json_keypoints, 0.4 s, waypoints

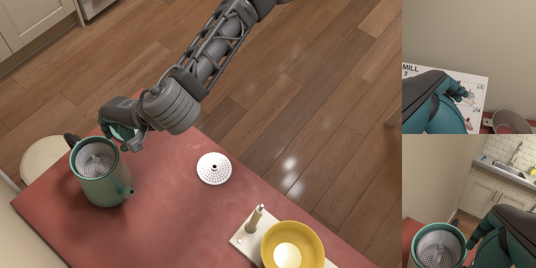R 537 -598 205, 23 -5 -97, 0 -100 5, 16, tips 14 25 124, 15 68 125, 6 44 74, -10 40 66. L 486 13 338, 23 -61 -76, -93 -37 2, 96, tips 15 12 123, 21 -106 124, 4 -106 125, -13 -107 122. Camera 705 -238 915, -37 -29 -88, -65 76 2
{"right": {"points": [509.0, -591.8, 321.4, 537.1, -580.2, 203.9, 537.2, -615.9, 205.9], "thumb": [14.4, 25.1, 124.2], "index": [15.4, 68.2, 125.2], "middle": [6.5, 43.5, 74.0], "ring": [-10.0, 40.4, 65.9]}, "left": {"points": [458.7, 86.4, 429.0, 432.0, -8.3, 339.1, 539.5, 35.2, 336.2], "thumb": [15.0, 12.0, 123.1], "index": [21.1, -105.6, 124.2], "middle": [4.0, -106.2, 125.3], "ring": [-12.6, -106.9, 121.5]}}

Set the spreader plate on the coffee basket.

{"right": {"points": [362.9, -510.6, 244.9, 417.0, -494.4, 137.5, 417.1, -529.9, 138.0], "thumb": [14.6, 24.9, 124.2], "index": [14.5, 68.0, 125.2], "middle": [6.1, 42.7, 73.3], "ring": [-10.0, 40.6, 65.8]}, "left": {"points": [458.6, 86.6, 429.4, 432.0, -8.1, 339.5, 539.5, 35.4, 336.7]}}
